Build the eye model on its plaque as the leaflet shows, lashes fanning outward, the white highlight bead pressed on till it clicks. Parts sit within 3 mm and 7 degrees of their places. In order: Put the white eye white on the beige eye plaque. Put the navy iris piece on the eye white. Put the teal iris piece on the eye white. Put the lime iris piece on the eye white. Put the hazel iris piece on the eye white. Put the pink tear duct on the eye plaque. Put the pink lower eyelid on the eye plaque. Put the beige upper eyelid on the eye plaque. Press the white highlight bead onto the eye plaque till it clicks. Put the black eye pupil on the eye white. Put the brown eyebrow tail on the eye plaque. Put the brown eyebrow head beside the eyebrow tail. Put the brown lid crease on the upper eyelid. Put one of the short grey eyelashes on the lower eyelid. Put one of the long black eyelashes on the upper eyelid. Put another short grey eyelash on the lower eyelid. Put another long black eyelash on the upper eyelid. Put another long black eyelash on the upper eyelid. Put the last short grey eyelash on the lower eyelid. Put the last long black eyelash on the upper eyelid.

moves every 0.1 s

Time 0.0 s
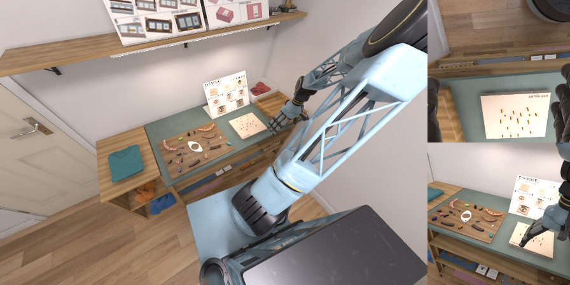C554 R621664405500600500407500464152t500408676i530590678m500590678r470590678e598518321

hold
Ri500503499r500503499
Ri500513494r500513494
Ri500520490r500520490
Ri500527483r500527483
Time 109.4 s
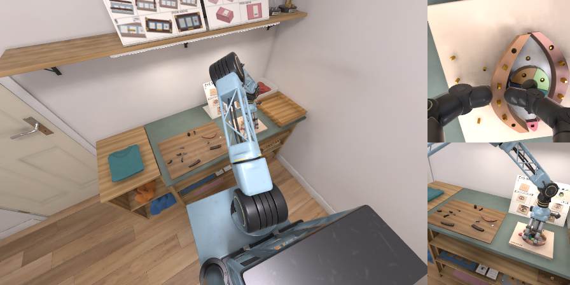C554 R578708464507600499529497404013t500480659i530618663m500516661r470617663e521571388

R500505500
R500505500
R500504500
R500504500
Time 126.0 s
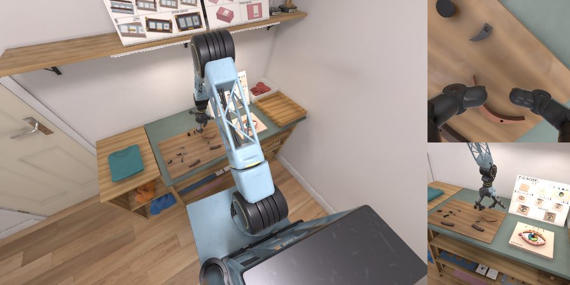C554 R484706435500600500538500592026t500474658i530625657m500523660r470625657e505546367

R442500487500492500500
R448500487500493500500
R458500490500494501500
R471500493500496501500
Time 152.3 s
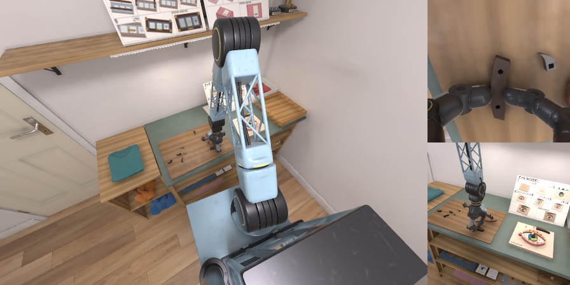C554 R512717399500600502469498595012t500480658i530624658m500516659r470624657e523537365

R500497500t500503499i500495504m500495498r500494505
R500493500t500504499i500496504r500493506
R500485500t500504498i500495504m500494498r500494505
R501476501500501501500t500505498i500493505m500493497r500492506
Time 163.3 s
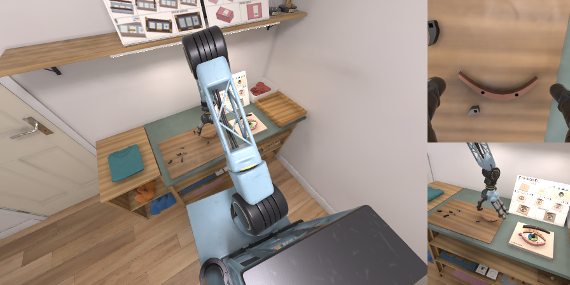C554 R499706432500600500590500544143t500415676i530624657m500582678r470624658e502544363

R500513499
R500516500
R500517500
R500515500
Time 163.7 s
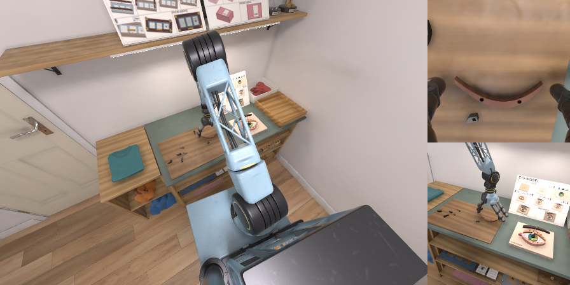C554 R499712432500600500590500543143t500415676i530624657m500582678r470624658e501548366

R500510500
R500505500
hold
hold
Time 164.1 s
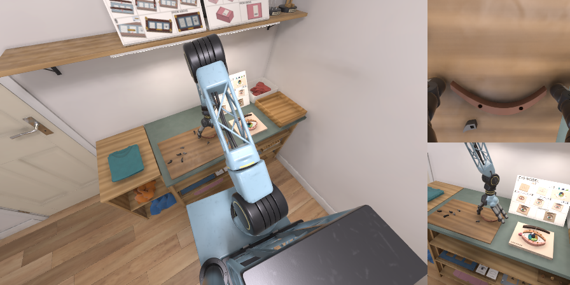C554 R499715432500600500590500543143t500415676i530624657m500582678r470624658e501549368

hold
Rt500504500m500497500
Rt500508500m500493500
Rt500510500m500490500
Rt500505501m500493502
Rt500513502i500497503m500478503r500498502
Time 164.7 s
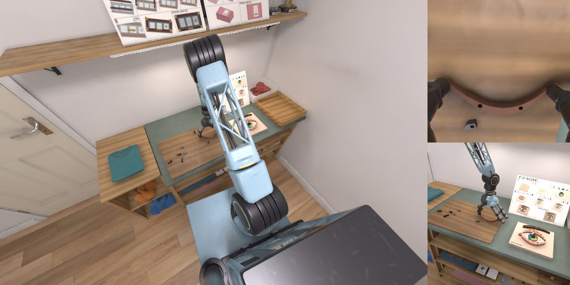C554 R499714432500600500590500543130t500423676i530624657m500576678r470624658e501549368

Rt500523503i500493506m500462502r500494505
R500499500t500526502i500491508m500457500r500491508
R500497500t500527501i500492506m500456499r500491507
R501490500t500528501i500491506r500492506
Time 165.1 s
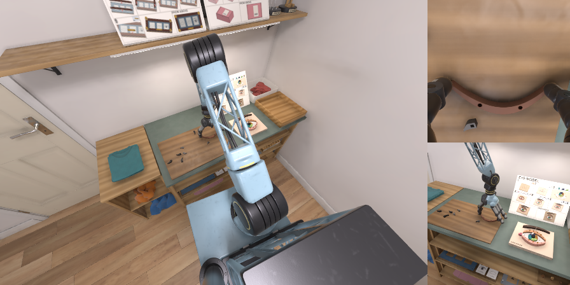C554 R499714432500600500590500543126t500424677i530615665m500573679r470615665e501549367

R501479500i500494504r500494504
R504473501500496500500i500498501
R508473503500491500500
R517481506499482500500
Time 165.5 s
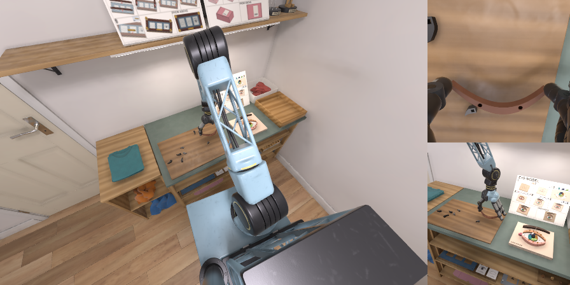C554 R500705432500600500588500548125t500424677i530603673m500573679r470605672e503543363

R525489510500472500500r500503498
R533496512500463500500
R539499514500458500500
R542499515500455500500
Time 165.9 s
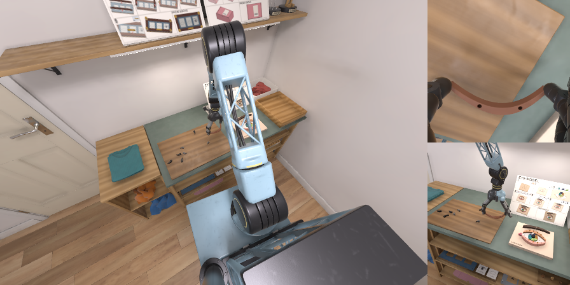C554 R513702437500600500556500583126t500424676i530602674m500573679r470604673e517541367

R543500515500454500500
R542499515500453501500
R542500515500453500500
R543500515500453500500
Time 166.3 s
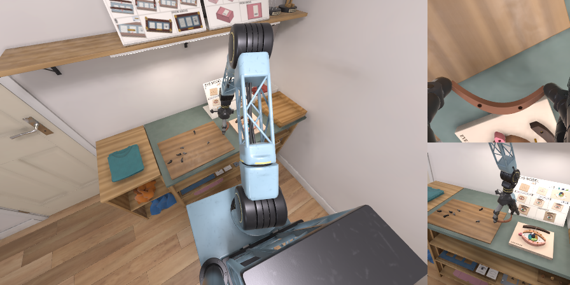C554 R530702443500600500494500600126t500424676i530602674m500573679r470604673e537542372

R542500515500454500500
R543500515500454500500
R543500515500453500500
R542499515501453500500
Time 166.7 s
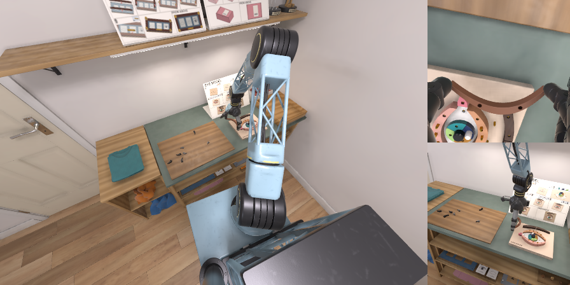C554 R547702449500600500434500575126t500424676i530602674m500573679r470604673e557546374

R542499515501453501500
R542500515501454500500
R542500515500455500500
R539500514500456500500
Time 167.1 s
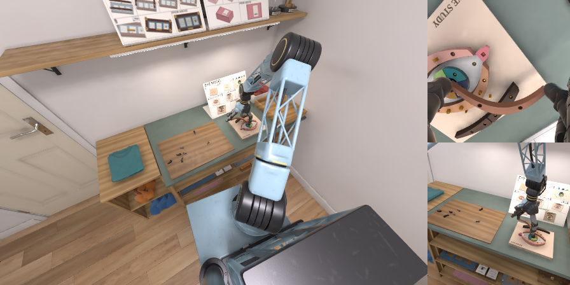C554 R563702455500600500402500519126t500424676i530602674m500573679r470604673e576551374

R538500513500459500500
R533502511501464500500
R524504509501473500500
R515507506501482500500
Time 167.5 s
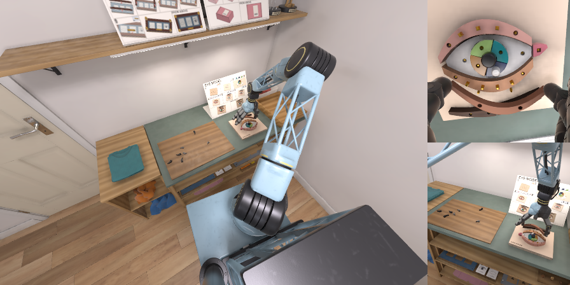C554 R577703460500600500405500469126t500424676i530602674m500573679r470604673e590558373

R507509502500491500500
R503508501
hold
R500500500501500499500
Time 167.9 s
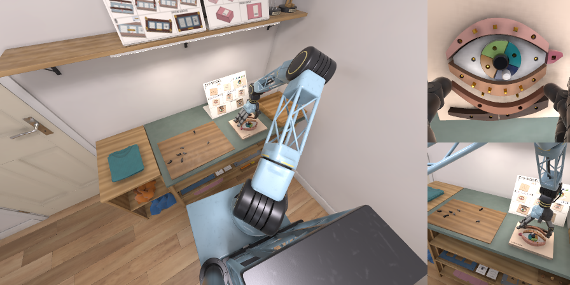C554 R579705461500600500408500461126t500424676i530602674m500573679r470604673e592561374

R499500499
R499500499500499500500
hold
hold
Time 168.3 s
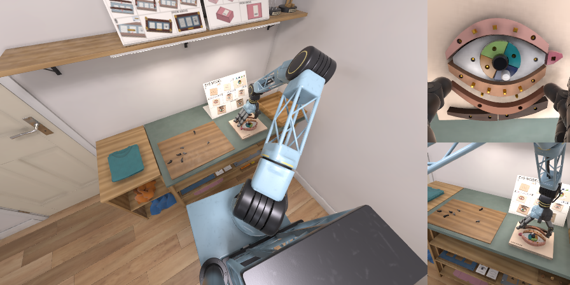C554 R579706460500600500408500460126t500424676i530602674m500573679r470604673e592561374

Rr500506496
hold
hold
Rr500506496
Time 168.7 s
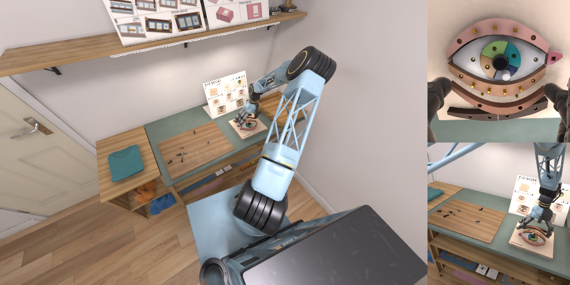C554 R579706460500600500408500460126t500424676i530602674m500573679r470607671e592561374

hold
Rr500505496
Rr500505496
Rr500505496
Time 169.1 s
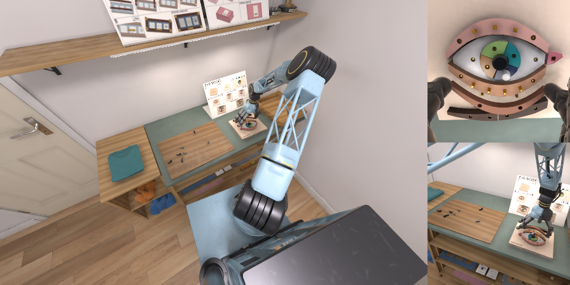C554 R579706460500600500408500461126t500424676i530602674m500573679r470612668e592561374

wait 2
R500500500
R500501501
R500503501
R500505501500499500500
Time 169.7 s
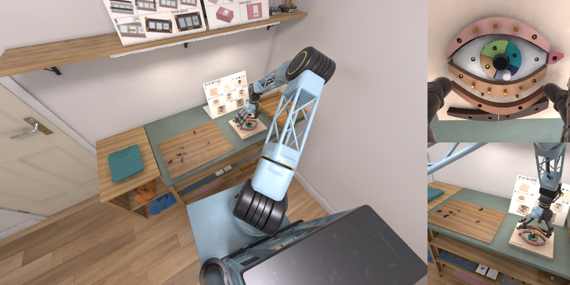C554 R579706461500600500408500460126t500424676i530602674m500573679r470613667e592561374

R500506500
R500506500
R500506500501500500500
R500505500
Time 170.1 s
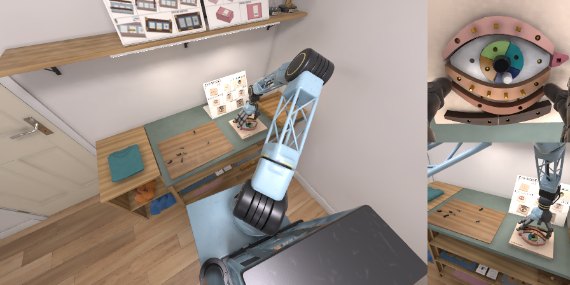C554 R579709461500600500408500460126t500424676i530602674m500573679r470613667e592563375

R500505500
R500504500
R500505500
R500504500
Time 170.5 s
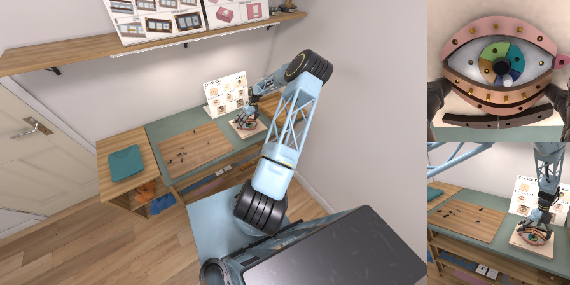C554 R579711461500600501408500460126t500424676i530602674m500573679r470613667e592564376

R500505500
hold
hold
Rt500525502i500505497m500461500r500505496
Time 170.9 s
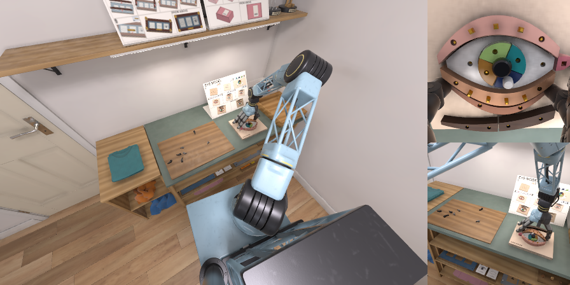C554 R579712461500600501408500460126t500424676i530602674m500573679r470613667e592565376

Rt500511502i500503499m500482502r500502498
Rt500499500i500499500m500500501r500500501
Ri500498501m500501500
Ri500496502r500501499
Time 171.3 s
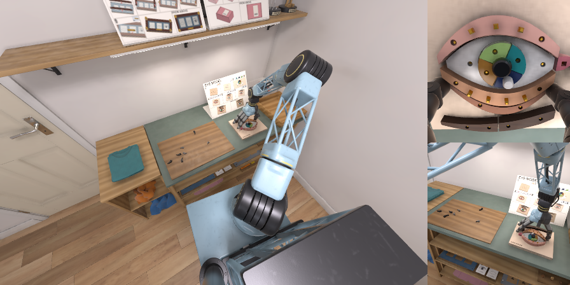C554 R579712461500600501408500460130t500422676i530602674m500575679r470612668e592565376

Rt500499500i500497502m500499500r500500501
Rt500498500i500502499m500502500r500503498
R500498500t500498500m500503500
R500496500i500504498
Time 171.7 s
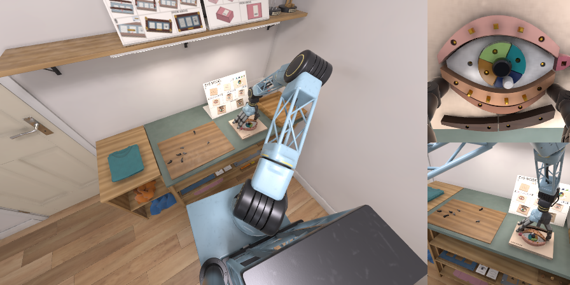C554 R579711461500600501408500460135t500420676i530603673m500578679r470613667e592564376

R500491500t500499500i500512492r500506495
R500486500t500499500i500516489m500501500
R500485500t500499500r500505496
R500489500t500499500i500511491r500505496
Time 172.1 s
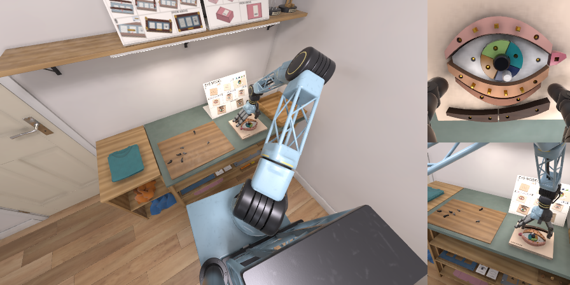C554 R579706461500600501409500460137t500418676i530617664m500579679r470615665e592561375

R500495500i500508493r500505496
Ri500505496m500501500r500505496
Ri500504496r500505496
Ri500503497r500505496
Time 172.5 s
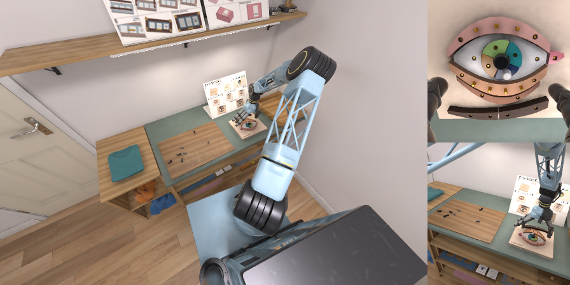C554 R579706461500600501408500460138t500418676i530623658m500580679r470620661e592561374

Rr500505495
R500499500t500502500m500499500
R500496500t500506500m500495500
R498492498500501500500t500509500m500492500
